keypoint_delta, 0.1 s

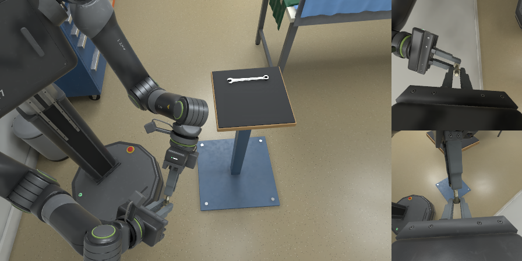R -117 668 174, 42 72 56, 86 -11 -50, 16. L -100 637 210, -30 69 -66, 15 72 68, 16. Camera 824, -5 86 51, 100 5 0

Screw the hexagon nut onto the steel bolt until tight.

R500499500512499492486502507 L500499499517508501483495502
